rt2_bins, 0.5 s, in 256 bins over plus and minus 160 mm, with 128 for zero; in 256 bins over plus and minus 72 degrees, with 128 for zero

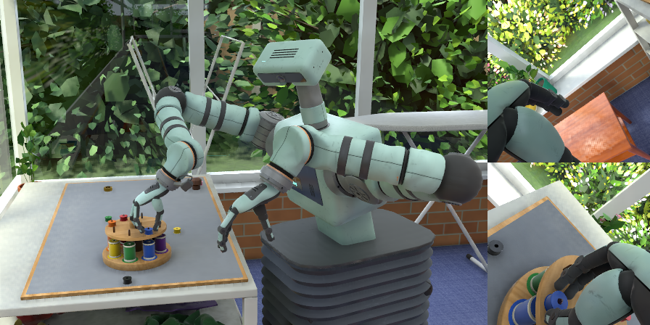R 540 -45 110, 0 0 -100, 96 -26 0, 19, tips 12 22 105, 21 54 106, 6 54 105. L 452 360 212, 0 0 -100, -100 0 0, 81, tips 13 10 103, 18 -89 104, 3 -90 105. Base. Camera 871 1299 634, -39 -89 -25, -92 40 0

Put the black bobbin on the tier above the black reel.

0 166 168 128 128 128 139 161 128 127 128 128 130 128 128 131 128 128 128 128 128 128 128 0 128 128 128 128 128 128 128 128 128 128 128 128
